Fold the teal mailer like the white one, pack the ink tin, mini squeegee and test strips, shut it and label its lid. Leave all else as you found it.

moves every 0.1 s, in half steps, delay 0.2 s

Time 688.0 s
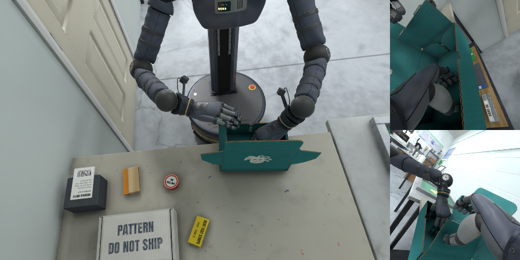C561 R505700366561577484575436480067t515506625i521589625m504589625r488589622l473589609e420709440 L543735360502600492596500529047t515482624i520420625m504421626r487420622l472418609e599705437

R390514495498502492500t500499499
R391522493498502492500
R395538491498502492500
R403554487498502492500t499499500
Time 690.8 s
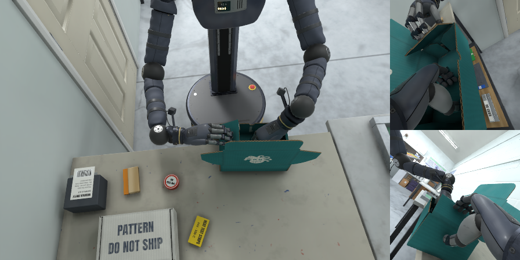C561 R504717359576565495565424496064t515508624i521586625m504588625r488587622l473586610e436712434 L543735360502600492596500529047t515482624i520420625m504421626r487420622l472418609e599705437

R509514494503500538500t500505500i500495500m500495500r500495500l499503498
R508514496503500538500t500504500i500495500m500495500r500495500l499503498
R506516495503500538500t500504500i500495500m500495500r500495500l499508498
R506520495503500538500t500504500i500499500m500499500r500495500
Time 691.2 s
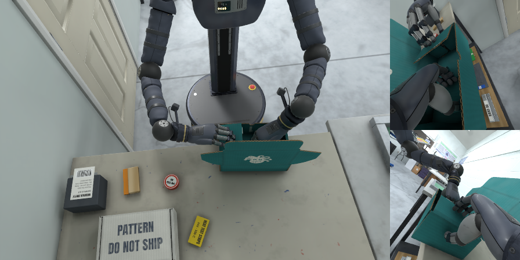C561 R505720359556583497583444496054t515514624i521581625m504584625r488581622l473582611e433707430 L543735360502600492596500529047t515482624i520420625m504421626r487420622l472418609e599705437

R506528495503500538500i500501500m500501500r500495500
R506530495503500538500t500503500r500495500
R505530496503500538500t500503500r500499500
R505532496505500539500t500503500
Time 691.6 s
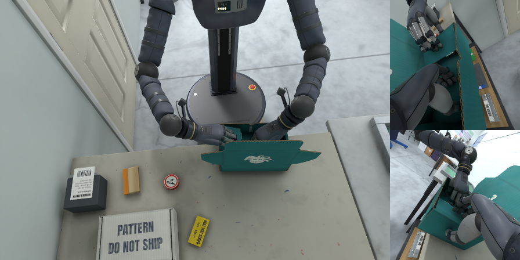C561 R505723359534594498594466495048t515518624i521580625m504582625r488576622l472590609e433703426 L543735360502600492596500529047t515482624i520420625m504421626r487420622l472418609e599705437

R503532495504502537500t500503500
R501528496504502527500
R498522496501500516500t500502500r500499500
R496512495t500502500
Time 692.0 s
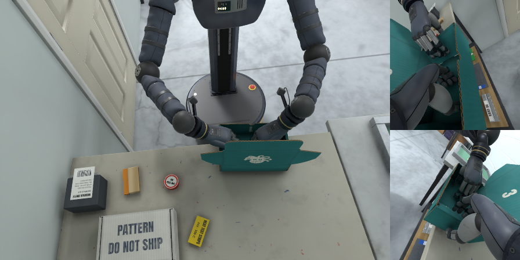C561 R505730359505600499600495494045t515521624i521580625m504583625r488577622l472590609e436697421 L543735360502600492596501529047t515482624i520419625m504421626r487420622l472418609e599705437

R495504497i500498500m500499500
R493500495t500505499i499496500m500497500
R495500497i499496500
R495498497t500504499i500496499r500498499
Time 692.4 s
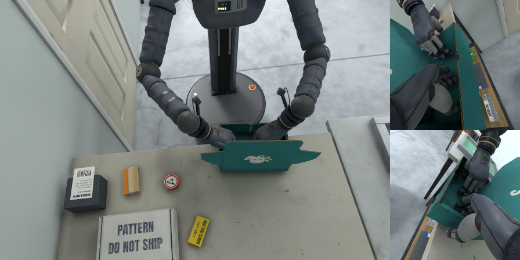C561 R504731359501600499600499494043t515523624i521580625m504583625r488578622l472590609e436697420 L543735360502600492596501529047t515482624i520419625m504421626r487420622l472418609e599705437

R495496497t500503500i500495500m500498500
R495496494t500502500
R495498494i500496500m500498499r500499500
R496498495t500502500i500495500m500498500
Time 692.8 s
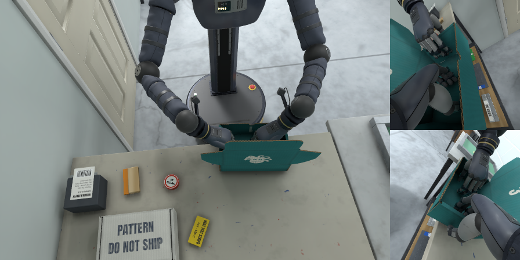C561 R503730359501600500600499494035t515528623i521578625m504580626r488577621l472590609e435697420 L543735360502600492596500529047t515482624i520419625m504421626r487420622l472418609e599705437

R498498496m500498500
R501500496i500495499
Rt500502500i500495499m500498500
Ri500495499m500498499r500499500
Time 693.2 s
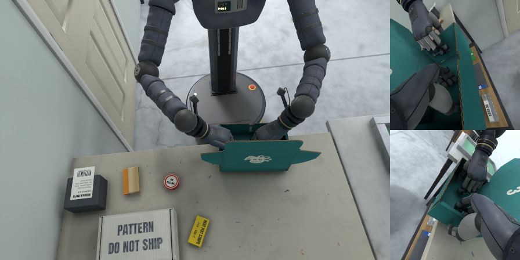C561 R502729359501600500600499494032t516530623i521577626m504578625r488577622l472590609e435696420 L543735360502600492596501529047t515482624i520419625m504421626r487420622l472418609e599705437

hold
Ri500495500m500498500
Rr500499500
Rt500501499m500498500
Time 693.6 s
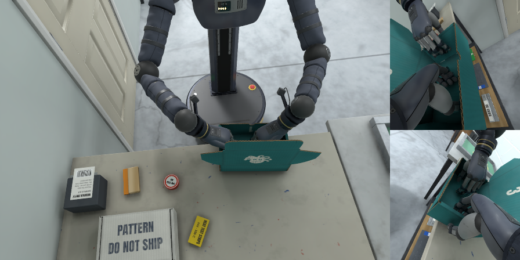C561 R502729359501600500600499494029t516532623i521575625m504577625r488576622l472590609e435696420 L543735360502600492596500529047t515482624i520419625m504421626r487420622l472418609e599705437

Ri500495499
Rt500503500i500494499m500498500r500499500
Rt500503500m500498500
Rt500504499i499494499m500498499r500499500
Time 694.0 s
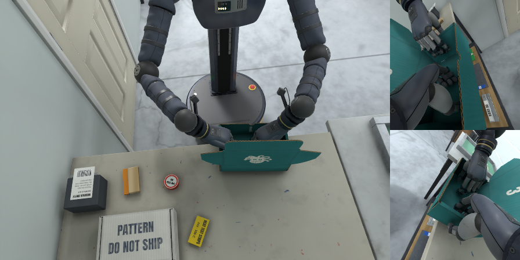C561 R502729359501600500600499494026t516533623i521574625m504575625r488575622l472590609e435696420 L543735360502600492596501529047t515482624i520419625m504421626r487420622l472418609e599705437

Rt500505499i499493499m500497500r500499500
Rt500505498i500492498m500497499r500498500
Rt500506498
Rt500506498i500493500m500493500r500493500l498503499
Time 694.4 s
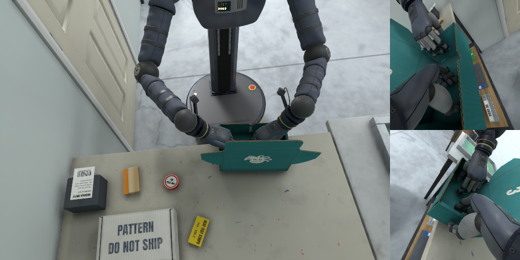C561 R502729359501600500600499494021t516536622i521571625m504573625r488574622l472590609e435696420 L543735360502600492596500529047t515482624i520419625m504421626r487420622l472418609e599705437

Ri500492501m499492502r499489499l495495502
Rr499487498l498484504
Rt501508498r498486496l498484504
Rt501509497i500495499m500496500r499485495l499484502
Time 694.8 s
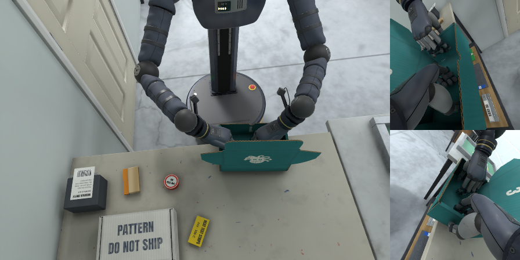C561 R503729359501600500600499494019t515535623i521569627m503569627r487568622l468584611e435696420 L543735360502600492596501529047t515482624i520419625m504421626r487420622l472418609e599705437

Rt501510497m500498500r501485494
Ri500496500
Rl498502500
Ri500496500
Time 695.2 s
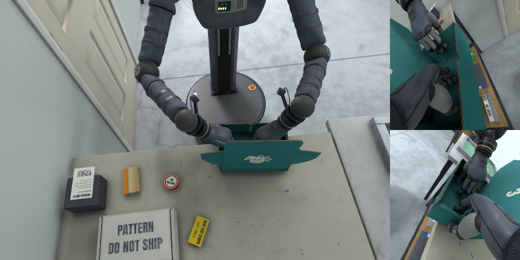C561 R503729359501600499600499495019t515533623i521567627m503568627r484565621l469566613e435696420 L543735360502600492596501529047t515482624i520419625m504421626r487420622l472418609e599705437

hold
hold
R493504495501502496500
R492502494501504488500
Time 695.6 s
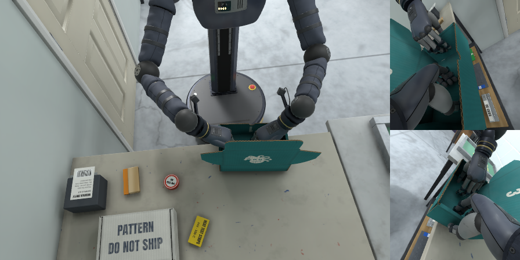C561 R503728359501600500600499495019t515533623i521567627m503568627r484565621l467568613e435696420 L543735360502600492596501529047t515482624i520419625m504421626r487420622l472418609e599705437

R492500494500504486500
R492498494500502486500
R493498493500502486500i500495500
R493496493500502486500
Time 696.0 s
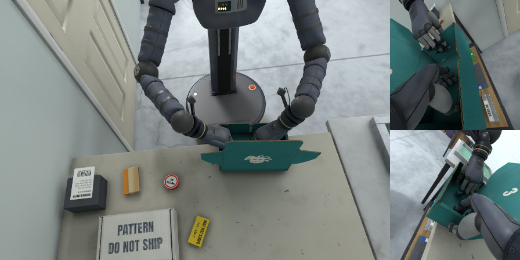C561 R503728359510599500599490495018t515534623i521567627m503568628r484565621l467568613e434698422 L543735360502600492596501529047t515482624i520419625m504421626r487420622l472418609e599705437

R495496494499504484500i500494500
R495496494499504484500m500497500
R495496494500502490500i500494499m500496500
R495496494501502496500
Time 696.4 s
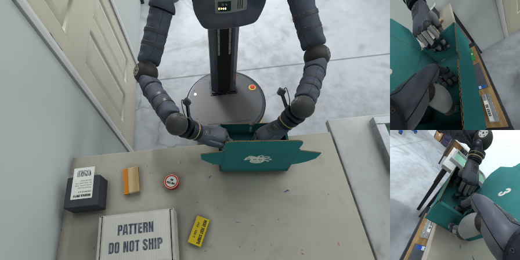C561 R503728359521598499598479495017t515534623i522566628m503567627r484565621l467568613e432701424 L543735360502600492596501529047t515482624i520419625m504421626r487420622l472418609e599705437

hold
hold
Rt500501500i500508500m500508500r499506500l503508499
Rt500499500i499508500m500509499r501511500
Rt500500499i498508499m501508498r503511500l503508499
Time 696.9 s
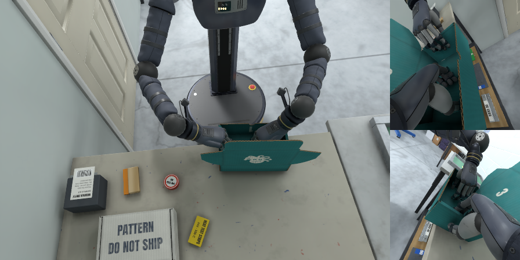C561 R503728359523597500597477495017t515533623i522565628m503566628r484564621l467568613e432701425 L543735360502600492596501529047t515482624i521419625m504421626r487420622l472418609e599705437

Rt500499500i499508499m500510499r504512500l503507499
Rt500500501i499508499m500511499r501511500l502507499
Rt500500501i501509499m500512499r498505500l501507499
Ri503505500m500502500r497499500l500506499
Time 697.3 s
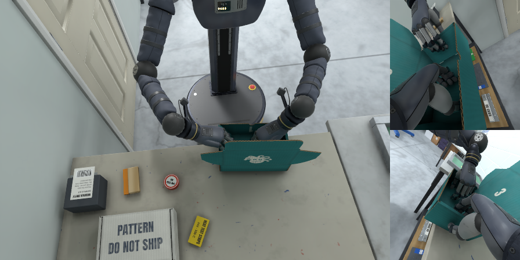C561 R502727359523597499597477494030t515533623i521578627m503579627r487579621l473576612e432701425 L543735360502600492596500529047t515482624i520419625m504421626r487420622l472418609e599705437

Ri504497501m500495501l499506499
Ri503492501m500493501r499497500l499506499
Ri502492501m500491501r499495500l498506498
Ri499493501m500489501r500498500l499506498
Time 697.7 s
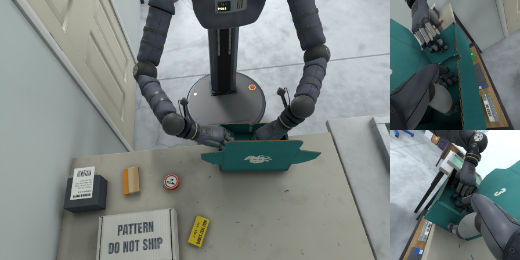C561 R502727359523597499597477494034t515533624i524582628m503583627r484581621l472584611e432701425 L543735360502600492596500529047t515482624i520419625m504421626r487420622l472418609e599705437

Ri496492500m499489500l499504498
R501504496i494491500m499490499r500501500l501500499
Ri494493499m500494497l501497500
Ri496497499m501499497l502495500
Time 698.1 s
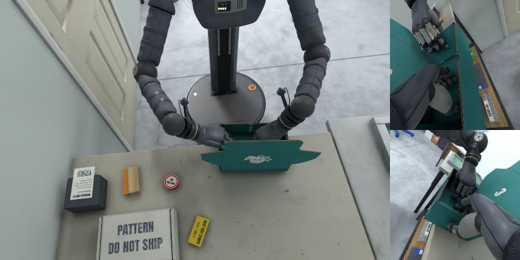C561 R502727359523597499597477494026t515533624i521574629m502574629r484579621l470588609e432701425 L543735360502600492596500529047t515482624i520419625m504421626r487420622l472418609e599705437

Ri499505499m501506497
R501506496501500503500i504507499m502510498
R503516495501500513500i506508499m502513500l501499500e500490490
R508528496500500524500i507507499m501506502
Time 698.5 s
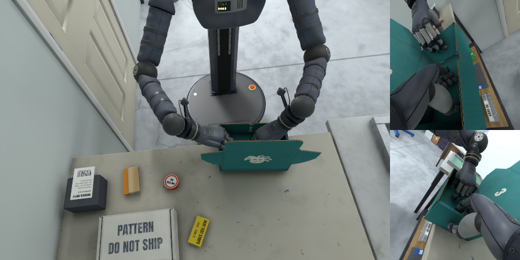C561 R502727359522597499597478494029t515533624i519577628m504578625r484580621l472583609e432701425 L543735360502600492596500529047t515482624i520419625m504421626r487420622l472418609e599705437

R509532494501500530500i507502500m499499502
R511532495502500528500i504494502m498494502
R506520495502502518500i498493502r500498500
R502510497i495495501m499493501r500497500
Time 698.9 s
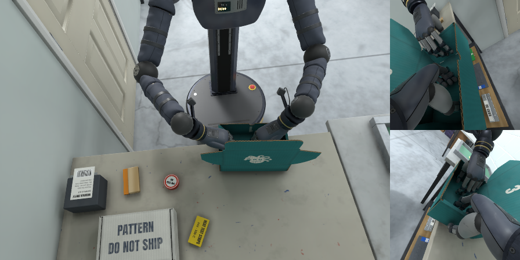C561 R503732359504600500600496494034t515533624i528582628m504582627r483581621l472583609e435698421 L543735360502600492596500529047t515482624i520419625m504421626r487420622l472418609e599705437

R501504496499500502500t500501499i493493499m500492500r500499500
Ri494494499m500492499
Ri494496498r500501500
Ri497498499m501498498
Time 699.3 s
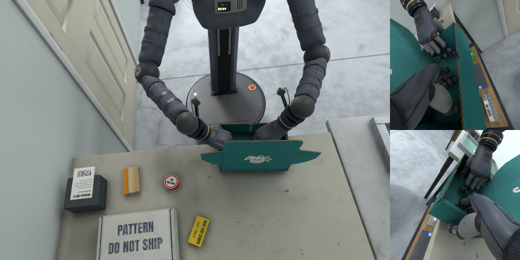C561 R503733359500600499600500494028t515533624i520575628m503576628r484580621l472582609e435697421 L543735360502600492596500529047t515482624i520419625m504421626r487420622l472418609e599705437

Ri500499499m502494497r504493500l500493500
Ri503488499m501489500r502492502l499485501
Rm500485495r502484496l499485500
Rt500502500r501484496l500485499
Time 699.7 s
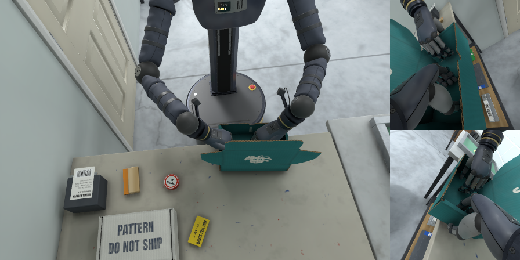C561 R503733359500600499600499494027t515532624i518574627m504574626r486577621l472578609e435697421 L543735360502600492596500529047t515482624i520419625m504421626r487420622l472418609e599705437

R495506497502500501500t501505499r501485495l502486497
Rt501508498i500495499m501493497r501485494l504487496
Rt501508498i500497500m501495499r501485494l504487496
Rt501507499i500499500m500498500r502486494l504488495
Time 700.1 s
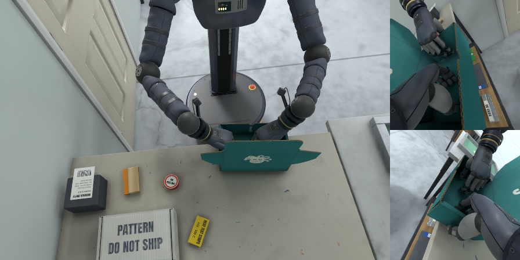C561 R504733359501600499600499495022t515529624i520566627m503566624r486564619l471561608e436697420 L543735360502600492596501529047t515482624i521419625m504421626r487420622l472418609e599705437

R493504495
Rm500497499r503488495l506489495
Rt501508499r502490496
hold
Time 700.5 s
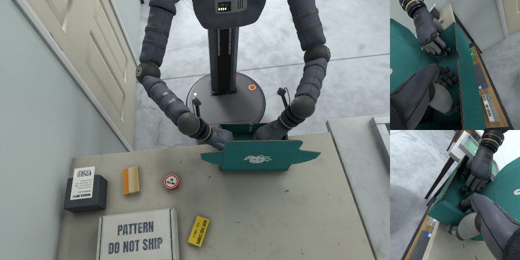C561 R504733359500600500600500495020t516529625i520565627m504563624r487559618l472556607e436697420 L543735360502600492596501529047t515482624i521419625m504421626r487420622l472418609e599705437

Rt500508498l503492497
Rr501492496
hold
hold
R491502496500504493500
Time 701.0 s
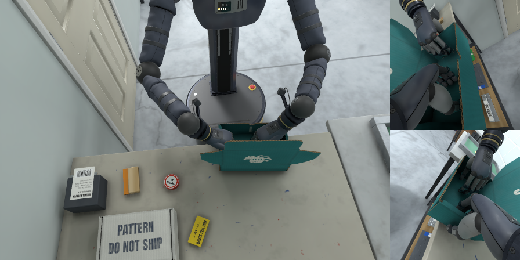C561 R504733359500600500600500496018t516529625i520565627m504561623r487558618l473555607e436697420 L543735360502600492596501529047t515482624i521419625m504421626r487420622l472418609e599705437

R491500496501504488500
R491500496500504486500
R489498495499504484500
R490496493499504484500
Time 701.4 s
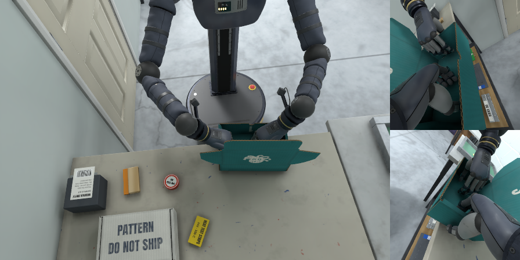C561 R504733359505600500600495496019t516529625i520565627m504561623r487557617l473555607e435698421 L543735361502600492596501529048t515482624i521419625m504421626r487420622l472418609e599705437

R490494493499504484500
R493494493499504484500
R493492493499504484500
hold
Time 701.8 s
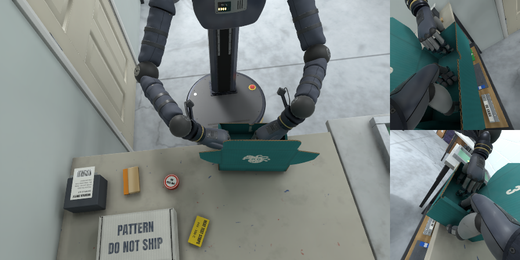C561 R503732359517599500599483496019t517529625i520565627m504561623r487556617l474555607e433701424 L543735360502600492596501529049t514483624i521418625m504421626r487420622l472418609e599705437

R493494493
hold
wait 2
Ri501486496m501488496r501491499l504489495
Ri500484495r501492500l505489494
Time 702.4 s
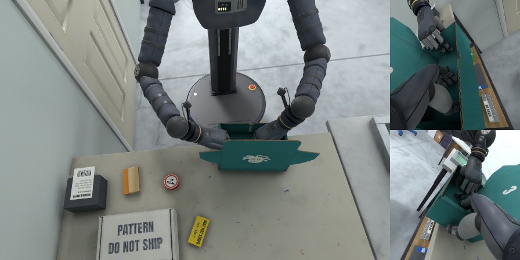C561 R503732359520598500598480496019t516528625i520565627m504561623r487556617l474556607e433701424 L543735360502600492596501529049t514483624i521418625m504421626r487420622l472418609e599705437

Ri500484494m500489496r501492500l505489494
Ri499488494m500488495r502490497l504489494
Ri499485492m500488493r502488494l503488494
Ri499485492m501487492r502486491l503489494
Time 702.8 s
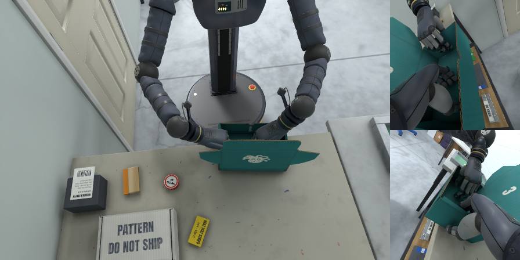C561 R504732359520598500598480496008t516527625i521551622m504551621r488551619l476552605e433701424 L543735361502600492596501529049t514483624i521417625m504421626r487420622l472418609e599705437

Ri498486491m502487490r501487491l504490494
Lt501501500
Lt501498500i500509500m500501499
Ri500502501m500503501r499503500l499504502 Lt501496500i499511500m500502499
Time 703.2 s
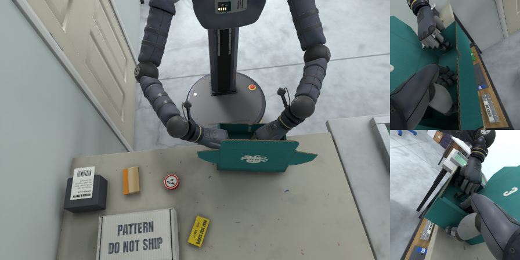C561 R503732359520598500598480495006t517523626i521544619m505544617r490544615l477545602e433701424 L543735360502600492596501529051t514482624i521413625m504421626r487420622l472418609e599705437

Ri499503502m500506502r498505500l497507504 Lt501494500i499513500
Ri499504503m500507503r498506500l496509505 Lt501493500m500502500
Ri498500500r498502498l496506503 Lt502494500
Ri499495498m500498500r499497497l499500500 Lt501497500i500511500m501500500
